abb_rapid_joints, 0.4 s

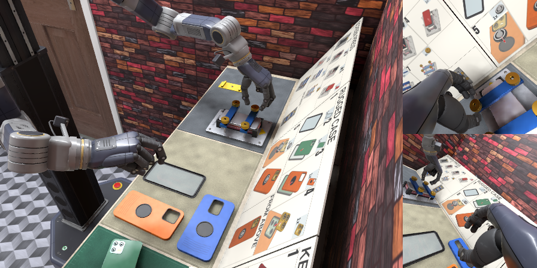R joints 55 -6 -33 116 57 -77 -61, 437 -140 142, 39 35 -85, 63 57 53, 37, tips 15 20 125, 24 73 125, 6 73 125, -10 40 66, -21 39 59. L joints 59 48 -78 89 35 -63 20, 560 263 77, 1 -1 -100, -100 7 -1, 34, tips 15 -22 124, 24 -71 126, 7 -72 125, -10 -40 66, -21 -39 59. Torso joints 609. Base. Camera 755 -508 635, -34 67 -66, 90 42 -3
T_ROB_R: MoveAbsJ [55.4,-6.3,-32.8,116.3,57.3,-76.8,-61.0], vmax, fine, tool0;
T_ROB_R: g_MoveTo 37.4;
T_ROB_R: Set_thumb [15.2,20.2,124.7];
T_ROB_R: Set_index [23.7,72.7,125.2];
T_ROB_R: Set_middle [6.0,72.6,125.2];
T_ROB_R: Set_ring [-9.7,40.1,66.4];
T_ROB_R: Set_little [-21.0,38.7,59.4];
T_ROB_L: MoveAbsJ [59.3,48.1,-77.5,89.1,35.3,-62.9,20.0], vmax, fine, tool0;
T_ROB_L: g_MoveTo 34.5;
T_ROB_L: Set_thumb [15.2,-22.2,124.4];
T_ROB_L: Set_index [23.9,-71.4,125.5];
T_ROB_L: Set_middle [6.7,-72.0,125.3];
T_ROB_L: Set_ring [-10.3,-40.4,65.7];
T_ROB_L: Set_little [-21.2,-38.9,59.3];
Set_torso [609.0];
Set_base [0.0,0.0,0.0];

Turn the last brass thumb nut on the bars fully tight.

T_ROB_R: g_MoveTo 37.1;
T_ROB_R: Set_thumb [15.3,20.3,124.7];
T_ROB_R: Set_ring [-9.8,40.9,66.0];
T_ROB_R: Set_little [-20.7,38.8,59.4];
T_ROB_L: MoveAbsJ [59.0,47.3,-77.9,88.2,34.3,-62.4,20.3], vmax, fine, tool0;
T_ROB_L: g_MoveTo 34.3;
T_ROB_L: Set_thumb [14.6,-23.1,124.0];
T_ROB_L: Set_index [24.3,-71.1,124.9];
T_ROB_L: Set_middle [7.2,-72.2,124.6];
T_ROB_L: Set_ring [-10.4,-40.4,65.6];
T_ROB_L: Set_little [-20.7,-38.8,59.4];
Set_base [0.0,0.1,0.0];
